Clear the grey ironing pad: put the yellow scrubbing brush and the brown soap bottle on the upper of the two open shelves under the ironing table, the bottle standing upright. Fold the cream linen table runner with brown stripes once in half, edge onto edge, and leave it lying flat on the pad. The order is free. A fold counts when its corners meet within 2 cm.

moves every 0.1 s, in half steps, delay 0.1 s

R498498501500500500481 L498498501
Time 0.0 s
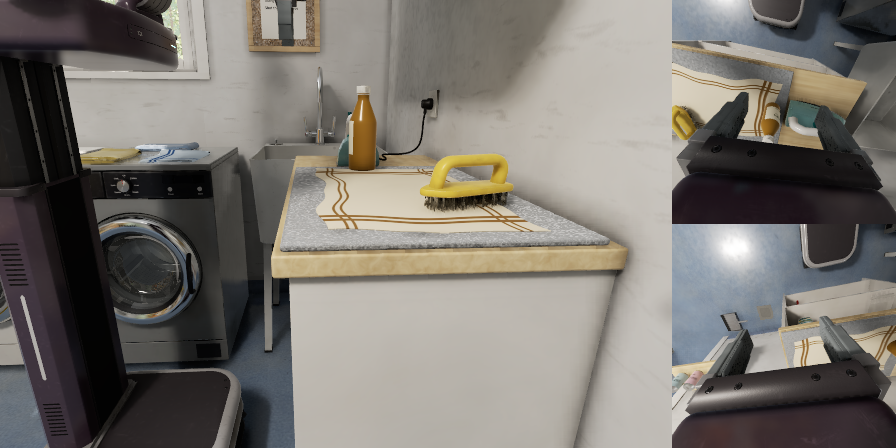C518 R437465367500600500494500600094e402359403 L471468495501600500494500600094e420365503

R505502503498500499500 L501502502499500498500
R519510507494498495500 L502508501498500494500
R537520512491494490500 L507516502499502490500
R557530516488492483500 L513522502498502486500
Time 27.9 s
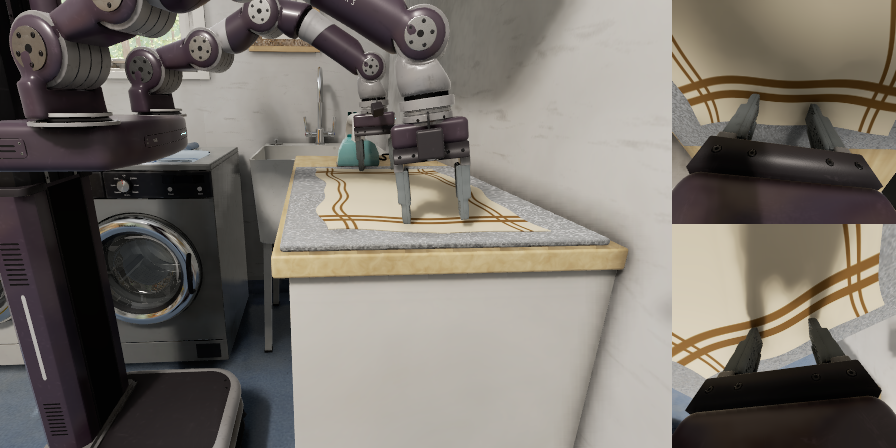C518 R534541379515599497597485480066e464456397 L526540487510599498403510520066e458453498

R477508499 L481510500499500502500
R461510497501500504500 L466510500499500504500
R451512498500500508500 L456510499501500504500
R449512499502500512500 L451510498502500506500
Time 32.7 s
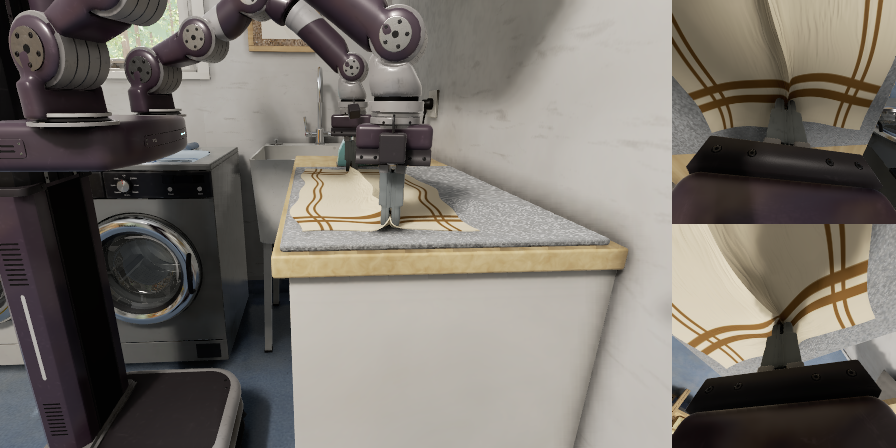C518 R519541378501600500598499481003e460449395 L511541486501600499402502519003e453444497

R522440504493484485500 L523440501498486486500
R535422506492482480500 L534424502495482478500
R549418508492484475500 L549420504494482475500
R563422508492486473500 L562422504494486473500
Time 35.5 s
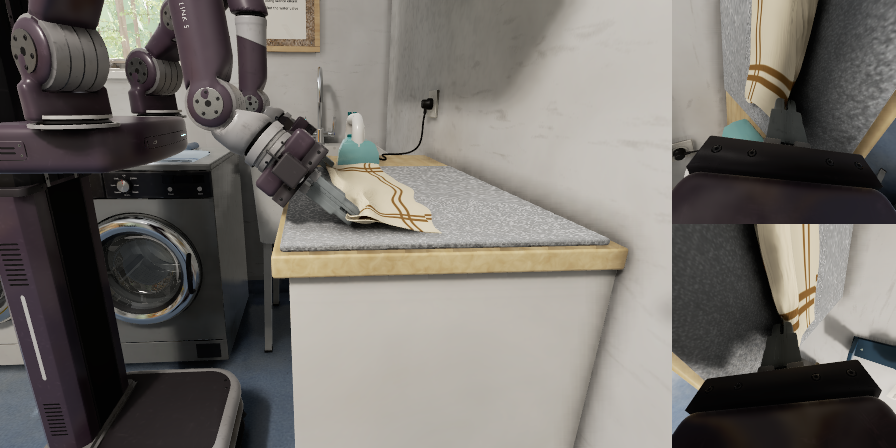C518 R506540378578563494563423505003e443437390 L498539485578563497437578495003e444434489

hold
hold
R490492495 L489494505
R481490491 L480492508
R475496493 L473496506
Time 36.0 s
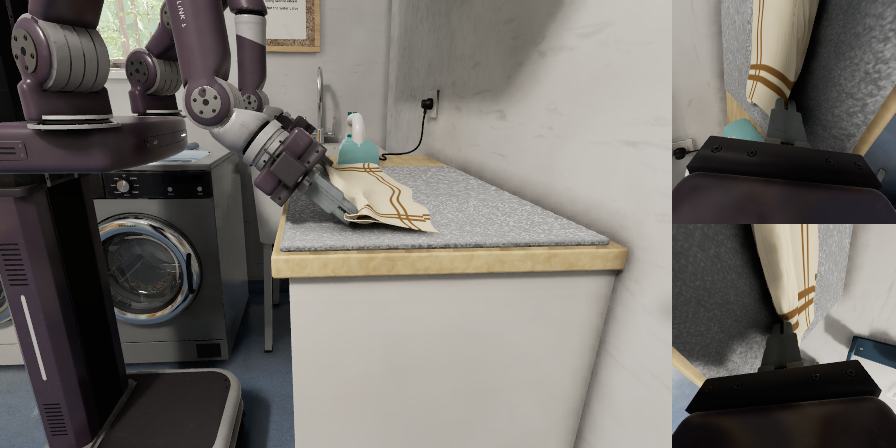C518 R504539377578563495563423505003e441436389 L496538485578563497437578495003e443433489

R475504495 L474502504
R486504496 L485504505
R495500497
L497500505
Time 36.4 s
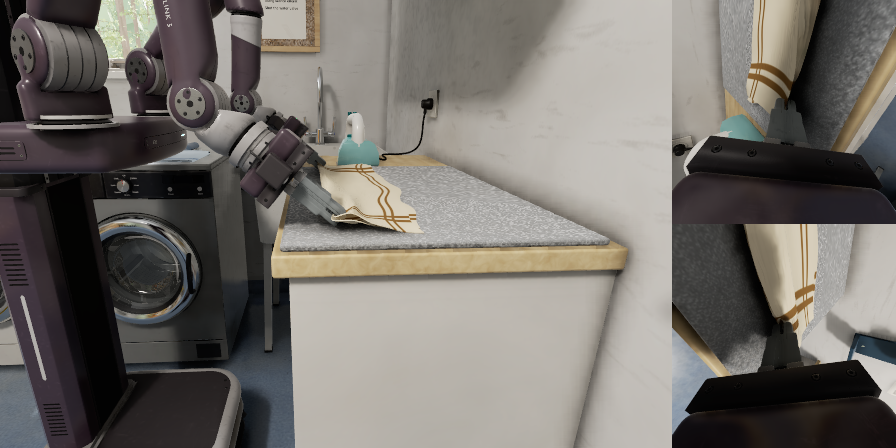C518 R501540376578563495563423505002e441436388 L493539485578563497437578495003e443434488

hold
hold
hold
R506486500501498498500 L506486505502498499500
R517470501505494496500 L516472504503496497500
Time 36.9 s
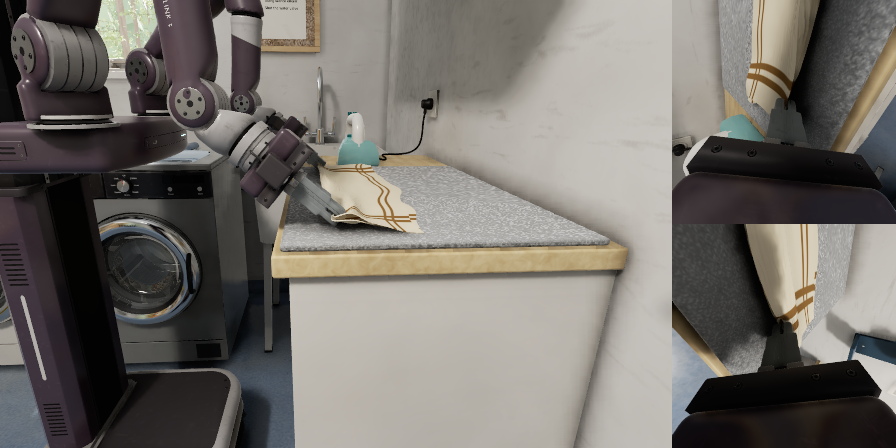C518 R501540376578563495563422505002e440435388 L493539485578563497437578495003e443433488

R530450503509488495500 L528452504506492494500
R539436505511484495500 L539438503508490493500
R547430504510486493500 L549430504506490494500
R554428504508488493500 L556430504504492493500
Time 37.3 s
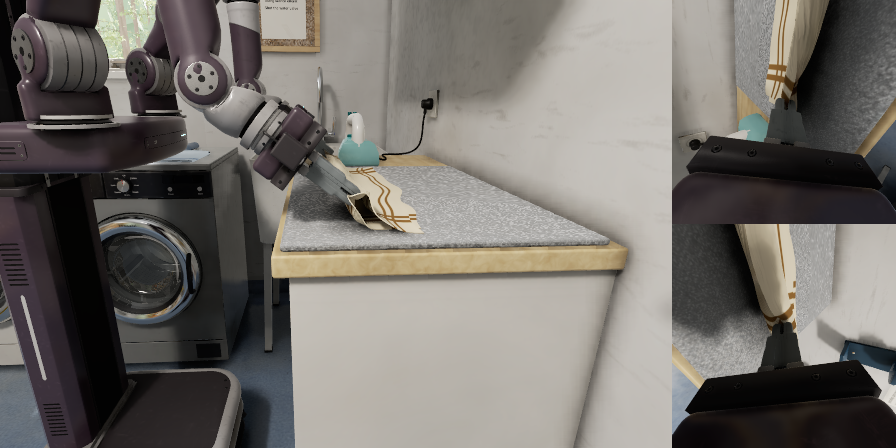C518 R509529377580560507560420505002e438430388 L500528485580560504440580496003e436425490

R560428505506492492500 L558432505504496493500
R562432506501496491500 L561434506502498493500
R564436505500500492500 L565436507501500491500
R569438506501500491500 L567442507501500491500
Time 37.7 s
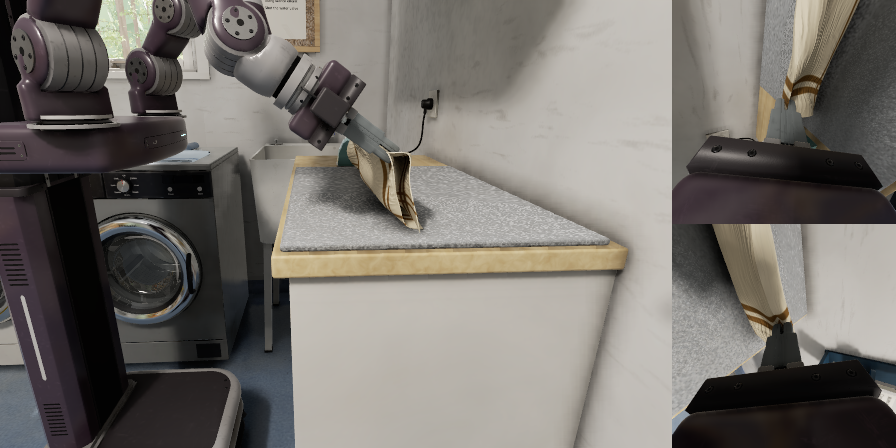C518 R522515378582555513555417505002e438426391 L513514486583556507444583496003e432421493

R575442504501500491500 L571448507501500491500
R577450506499500490500 L575454506501500491500
R577456506499502490500 L577460506499500490500
R573462505499502490500 L571466507499500490500
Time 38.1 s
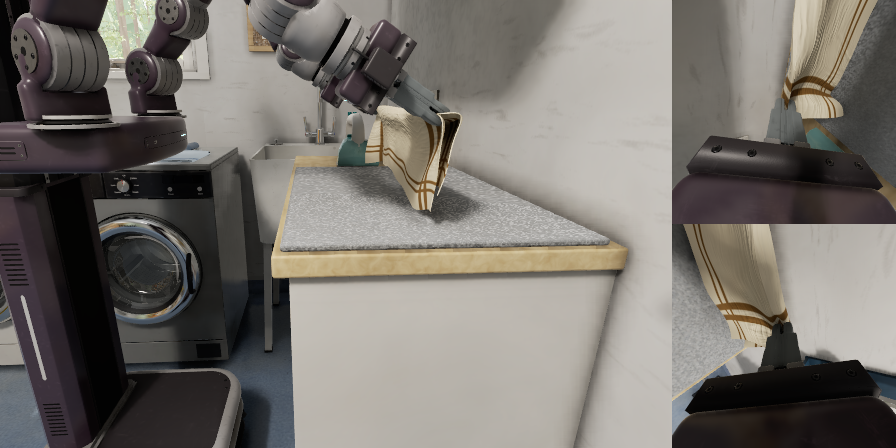C518 R536505379585551514551414504002e441427392 L527504487585552507449586497003e434422495

R556470504500500492500 L554474506
R537478503 L535482506501500496500
R517486501 L516490504501500496500
R504494501499502498500
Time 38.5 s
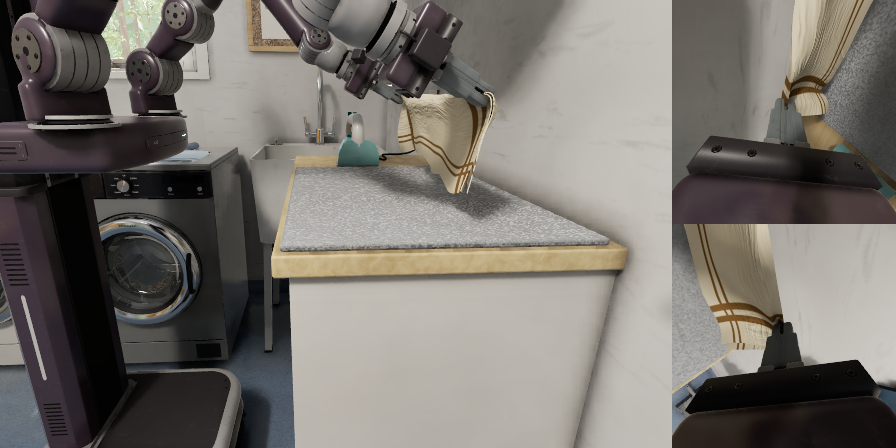C518 R549499380587547514547412504002e446431393 L541498488588548507453588497003e438425496

hold
hold
hold
hold
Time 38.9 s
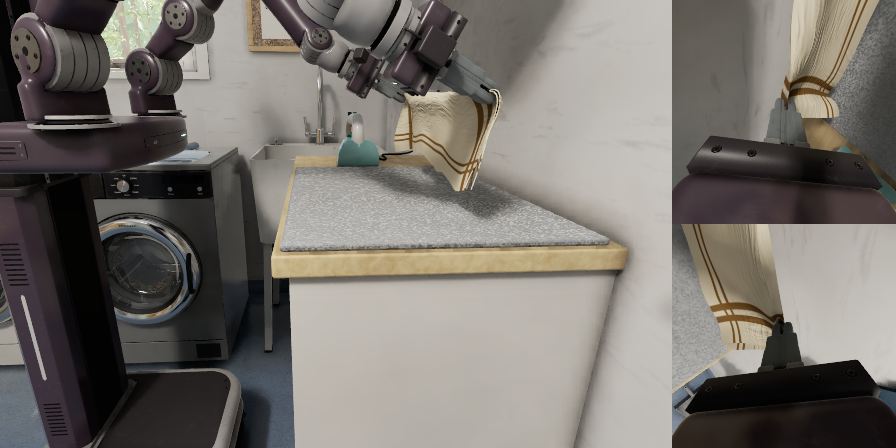C518 R549499380587547513547412504002e446431393 L541498488588547507453588497003e438425496

hold
hold
hold
hold
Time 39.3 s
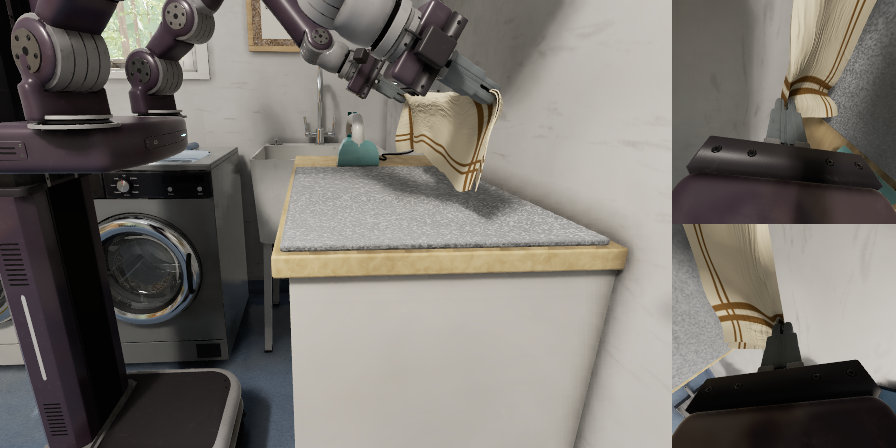C518 R549499380587547513547412504002e446431393 L541498488588547507453588497003e439426496

hold
hold
hold
hold
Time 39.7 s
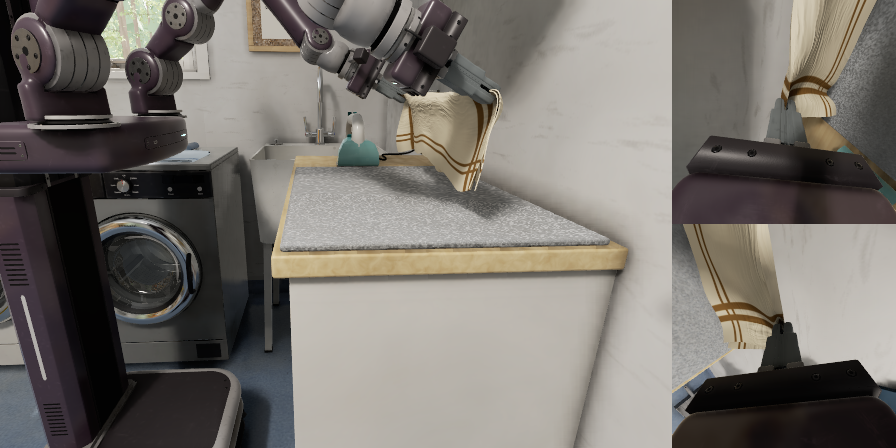C518 R549499380587547513547412504002e446431393 L541499488588547507453588497003e439426496

hold
hold
hold
hold
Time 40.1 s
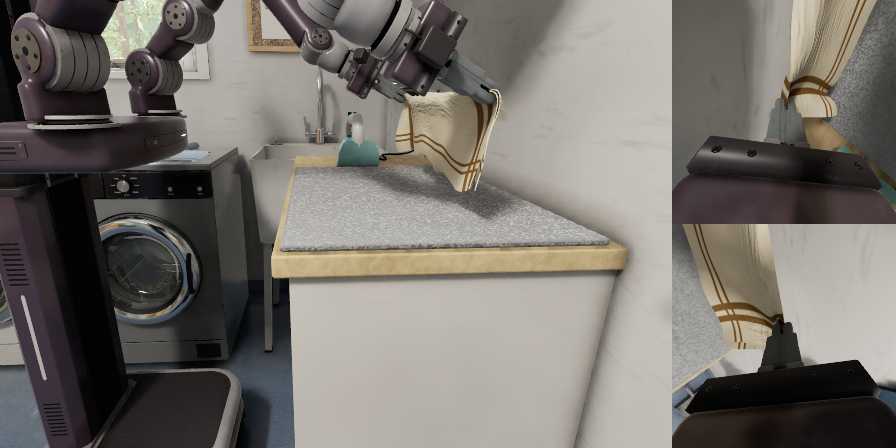C518 R549499380587547513547412504002e446431393 L541499488588547507453588497003e439426496

hold
hold
hold
hold
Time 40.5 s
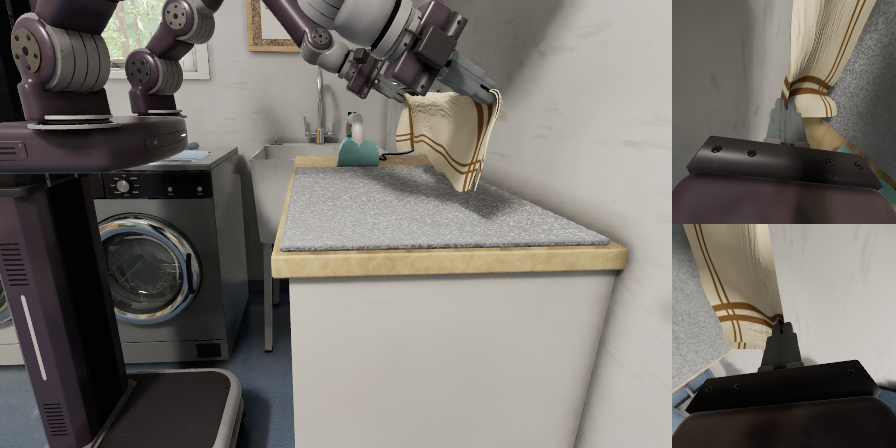C518 R549499380587547513547412504002e446431393 L541499488588547507453588497003e439426496

hold
R488506502500498500500 L489506504501496502500
R475516501501498502500 L476518503503494503500
R462528499501498504500 L462530499504492505500
R451540498500496508500 L452540500504490507500
R445544498500496508500 L448544499504492507500
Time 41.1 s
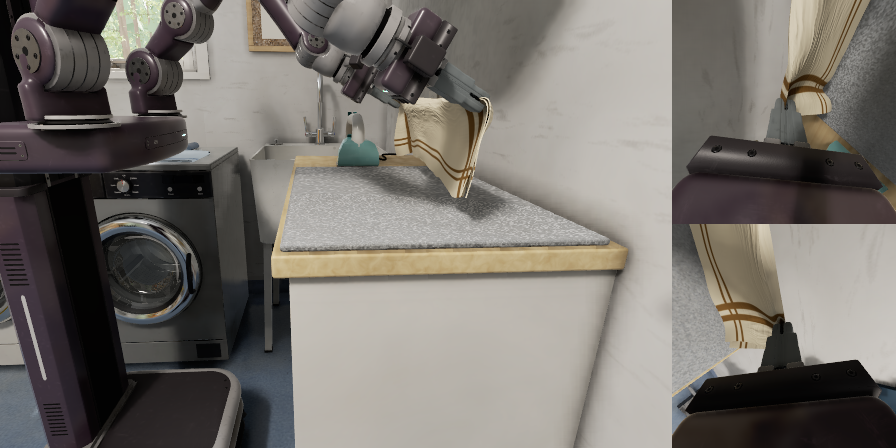C518 R545503380586548515548413504002e445431392 L536503488586549511451587496003e438425494

R443546499500498508500 L444546501505492509500
R441548497500498508500 L441548499503494510500
R439548498500498508500 L441548499500496508500
R439550498499500509500 L441548499500498506500
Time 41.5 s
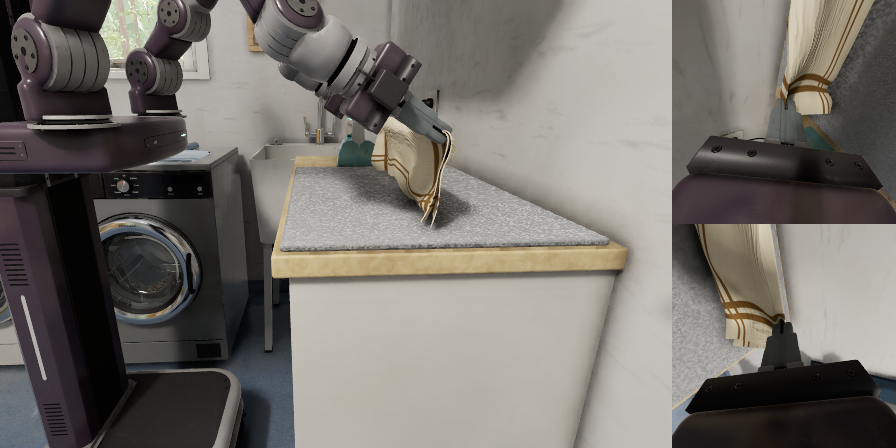C518 R534513379583553517553415504002e443431390 L525513487583554517446584496003e437426490

R439550498498500507500 L439550500500498508500
R441552497498500507500 L441550499500500508500
R443554497500500508500 L442552501500500506500
R443554499500500506500 L444554501500500506500
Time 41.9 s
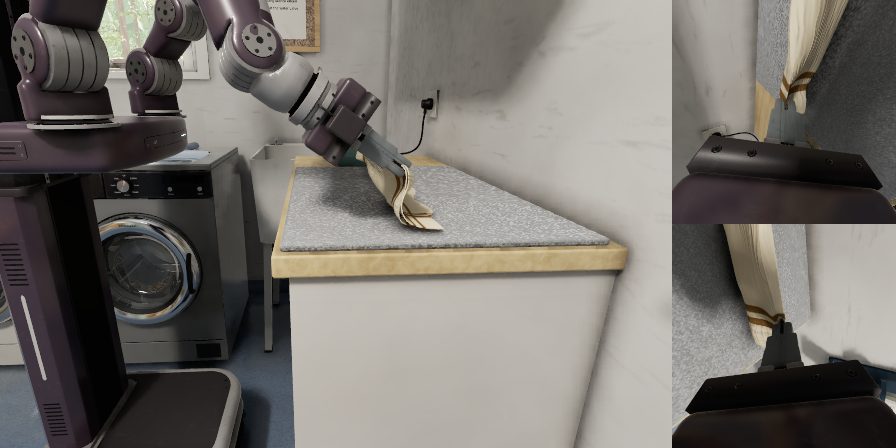C518 R519526378580558517558419505002e442433386 L511525486579559517441581496003e438429486

R445552498500500506500 L446552500500500506500
R447542497 L446542500
R447532497499500502500 L448532499499498502500
R454518500 L456520499
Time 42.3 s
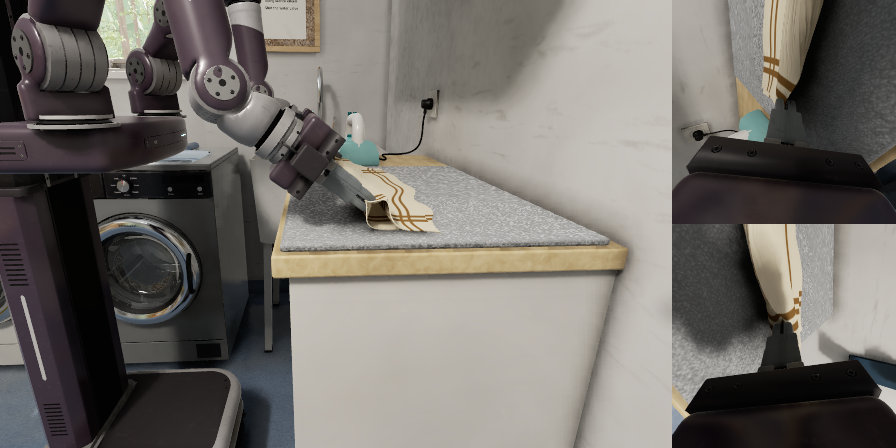C518 R509535377578561517561421505002e441436382 L501535485577561517439579496003e440432483

R466510500 L466510500
R481504500 L480504502
hold
hold
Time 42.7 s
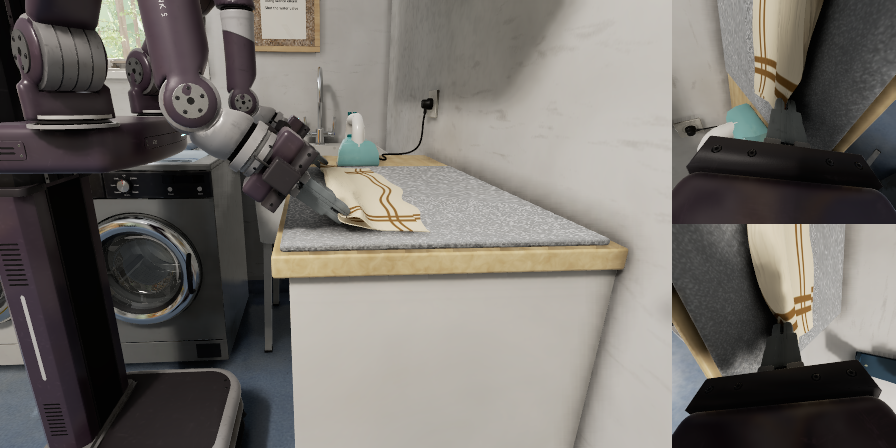C518 R502539377577561517561421505002e440437380 L493538485577562517438578495003e439434479

hold
hold
R498496501500500500514 L499498502500500500513
hold
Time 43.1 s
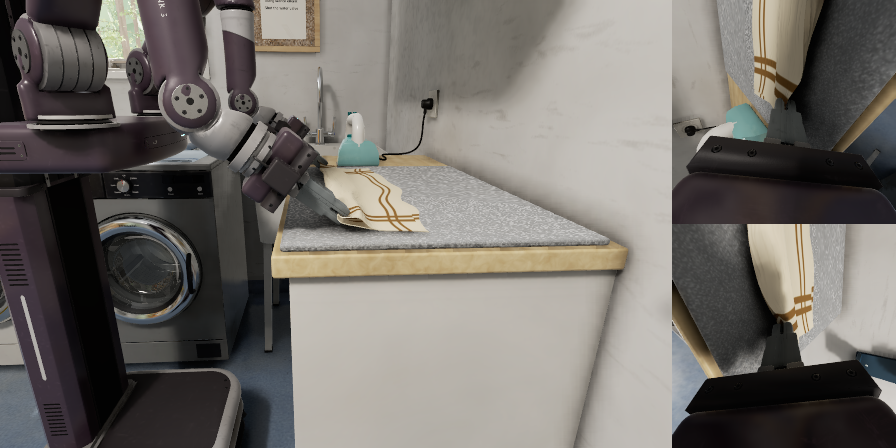C518 R502539377577561517561421505004e439437380 L493538485577562517438578495008e439434479

R499498502
hold
R497498503 L496498501
R488496502 L488496502
R475490501 L475490501
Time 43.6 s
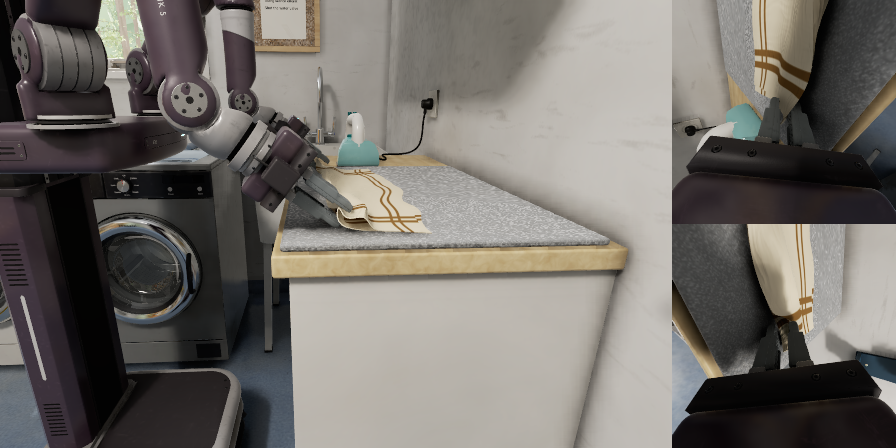C518 R502539377577561517561421505016e439437380 L493538485577562517438578495016e439434479

R460478498499500502500 L460478500501500502500
R449464497498500507500 L449466499500500506500
R460442500496500516500 L460444500496500516500e431434534
R475424501495500525500 L475426501495500525500e416416561
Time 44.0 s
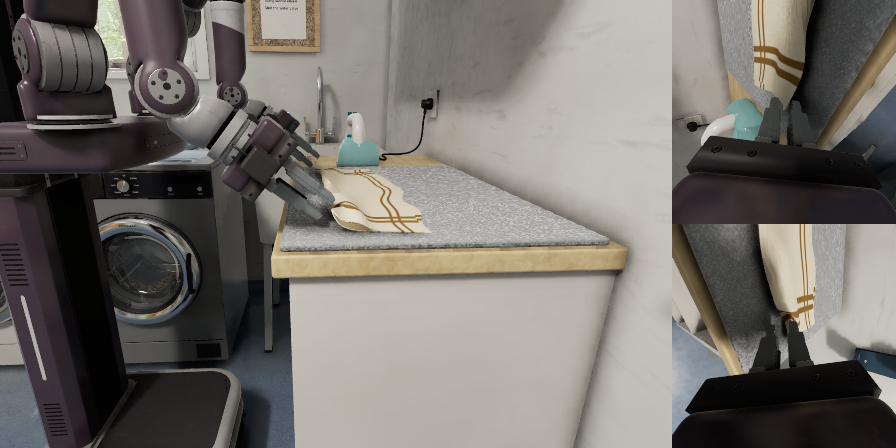C518 R495534376576563516563423506016e434432380 L486534484576563517436577495016e434429479

R486422502493500525500 L486424502494500527500e419424563
R491430499494500523500 L491432499494500523500
R495450497497500518500 L494450495495500516500
R497466497497500511500 L496466495497500511500
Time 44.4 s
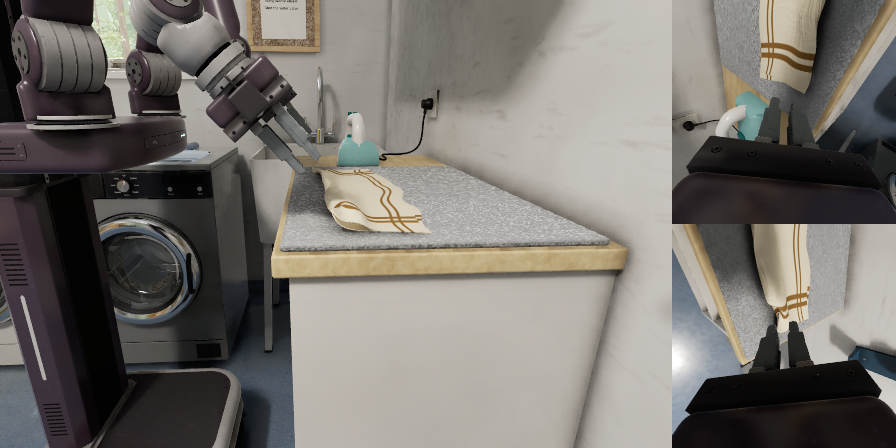C518 R491519377564575514575435508016e424417391 L482519485564576515424565492016e417414491

R498484499497500505500 L498482499498500507500
R498494501
L499498502500500500500
R499496502
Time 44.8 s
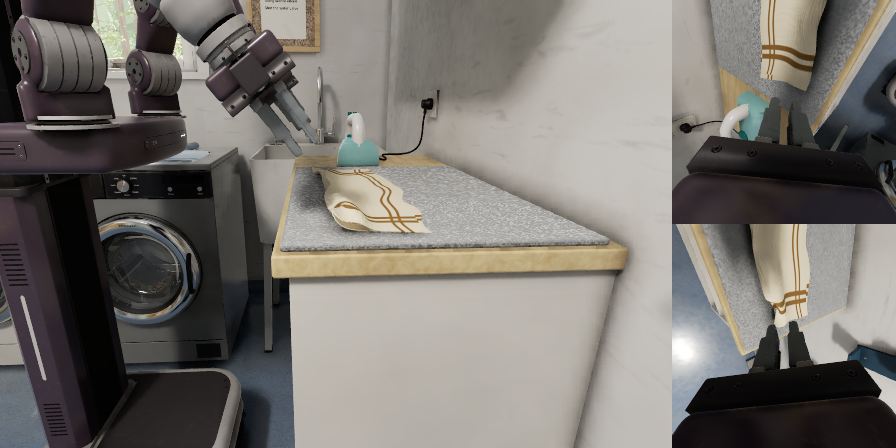C518 R491515376560579513579439509016e421414393 L482514484559580513421560491016e413411494

hold
R499498502500500500484
R506506506497504503500
R517516509492506507500
R532530515486510510500
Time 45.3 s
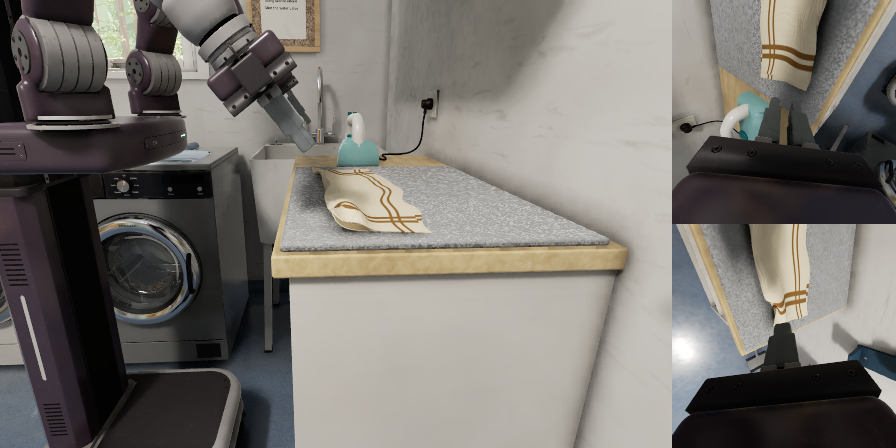C518 R491516376559580511579440508000e422414394 L482514484559579513421560491016e413411494

R542542523481514514500
R546550526480514517500
R544554526481514519500
R524556518484510517500
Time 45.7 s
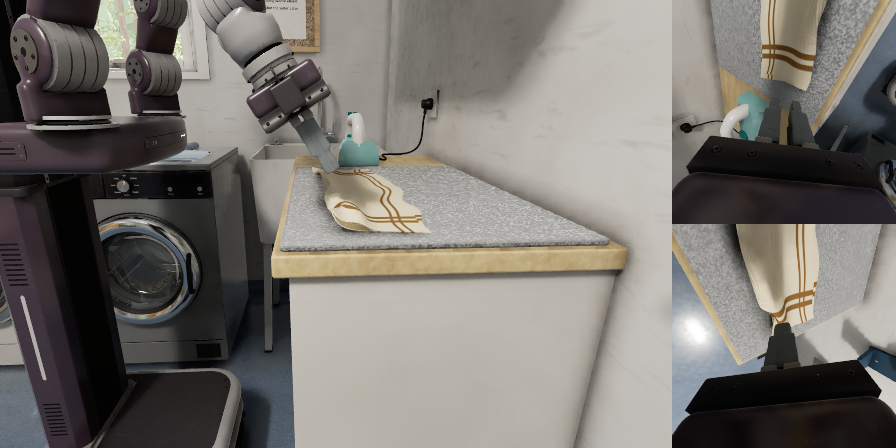C518 R501527381549587495587451508000e436421399 L482514484559579513421561491016e413411494

R503554510492506515500
R490542503497502511500
R488532502500500506500
R492516500
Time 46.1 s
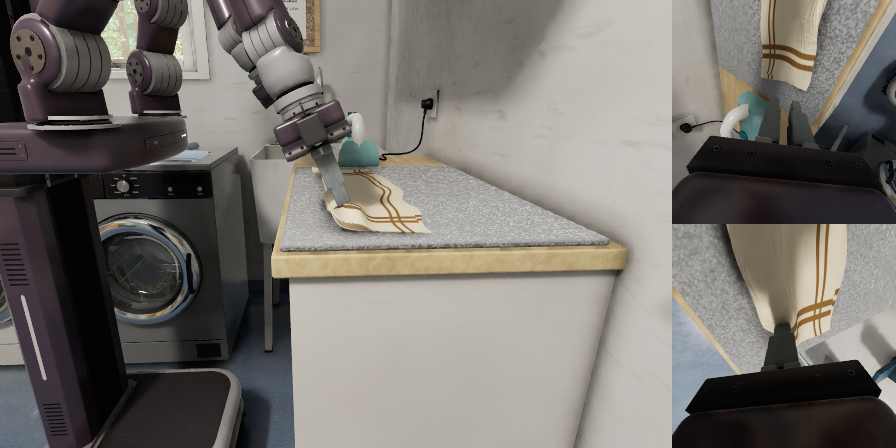C518 R502537383540591488592460507000e443425400 L482514484559579513421560491016e413411494

R496504501500500500500
hold
hold
L498498501
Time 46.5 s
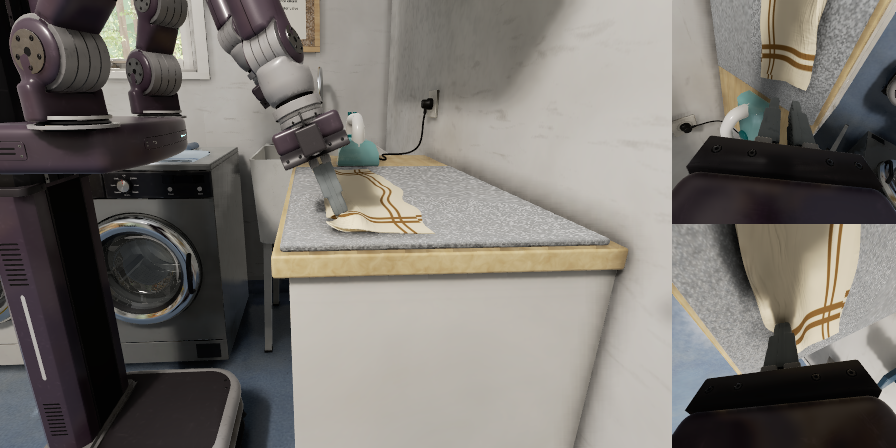C518 R502539383539591489592462507000e444427400 L482514484559579513421560491016e413411494

R498500501
hold
R496502501
hold
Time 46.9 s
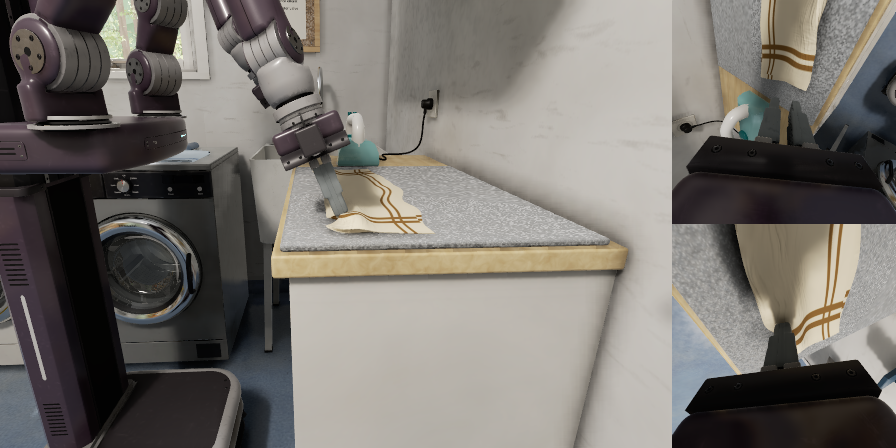C518 R502540383539591489592462507000e444427400 L482514484559579513421560491016e413411494

R499502502
R499502502
hold
hold
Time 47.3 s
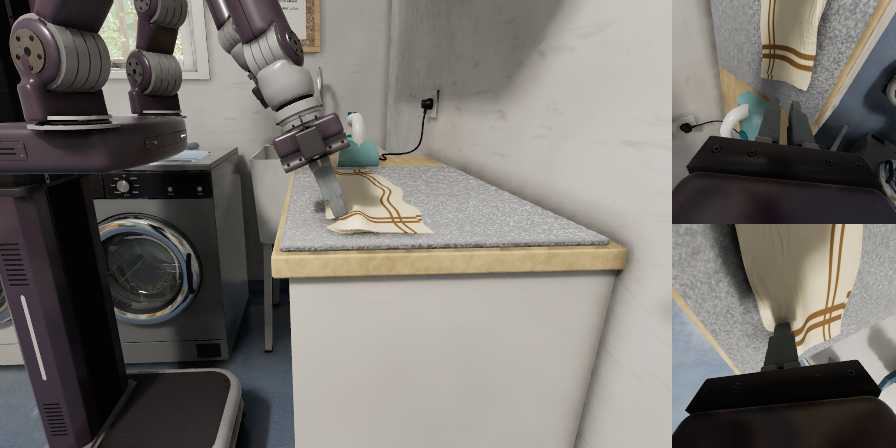C518 R502540383539591489592462507000e444428400 L482514484559579513421560491016e413411494

R498498501
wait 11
R496484501501500502528
R492466502
R485446498e464466507 Le500500500
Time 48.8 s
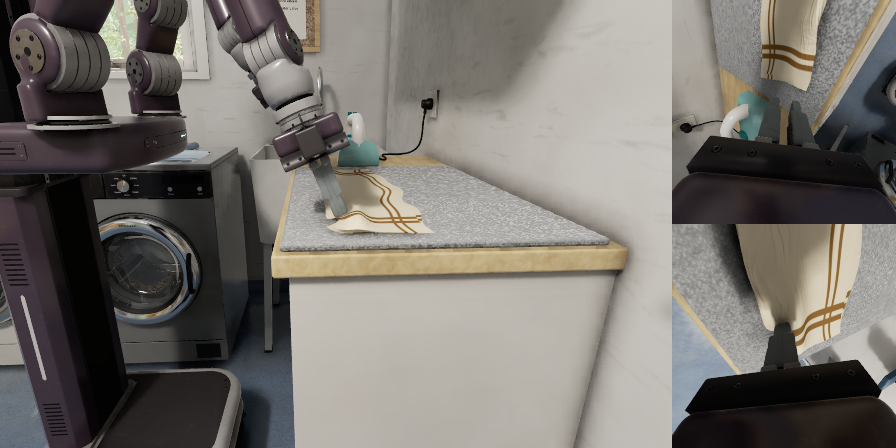C518 R501539383539591489592462507000e444427400 L482514484559579513421560491016e413411494

R481426493e443458518
R470420492e424464513 Le493508504
R463402497
R468402506
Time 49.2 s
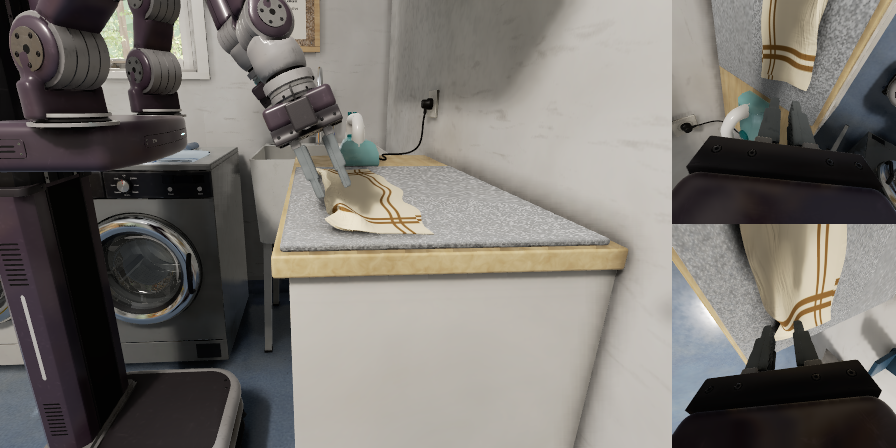C518 R499530380539591484592461506028e438420401 L482514484560579513421561491016e413411494

R478426509
R488468502
hold
R500500500500500500500
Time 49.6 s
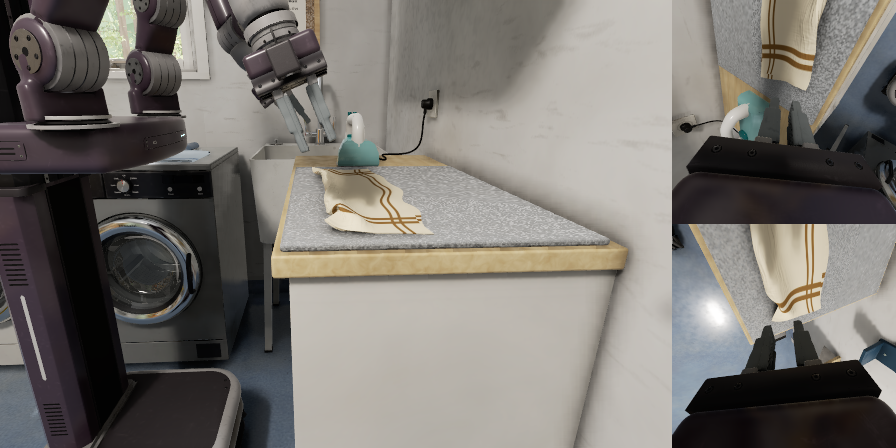C518 R494515380539591489592462507028e426413403 L481514484559579513421561491016e413411494

hold
hold
hold
hold
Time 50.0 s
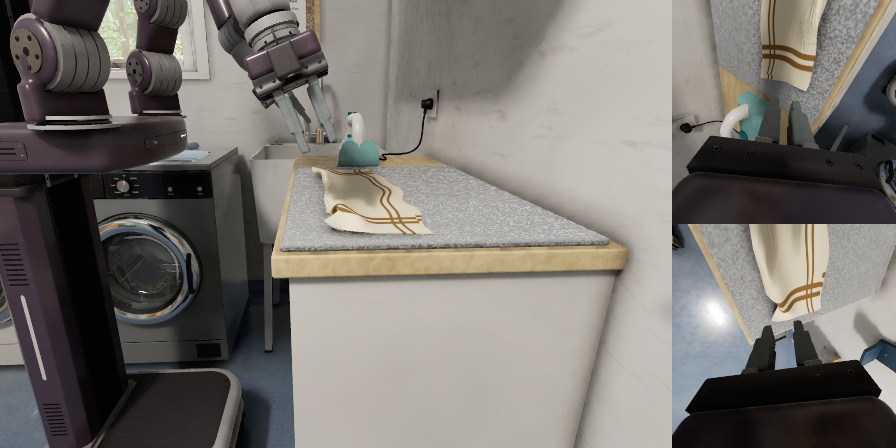C518 R494516380539591489592462507028e426413403 L482514484559579513421560491016e413411494

hold
hold
hold
hold
hold
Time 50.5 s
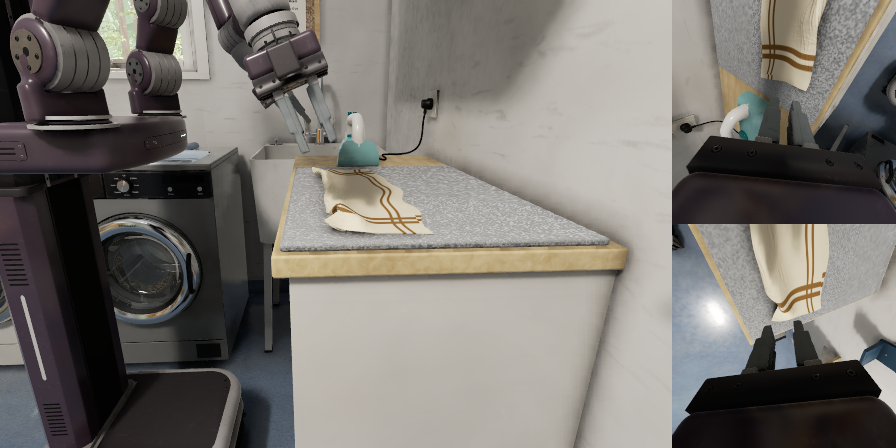C518 R494516380539592489592462507028e426413403 L482514484559579513421560491016e413411494

hold
hold
hold
hold
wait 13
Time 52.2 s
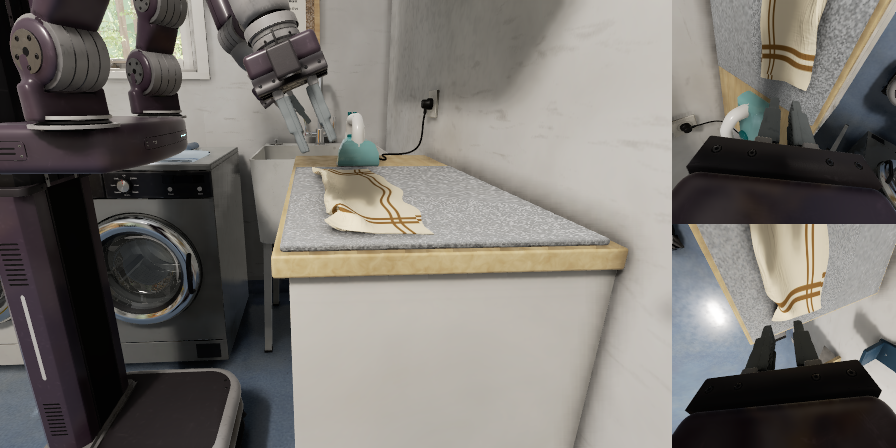C518 R494516380539591489592462507028e426413403 L482514484559579513421560491016e413411494

done
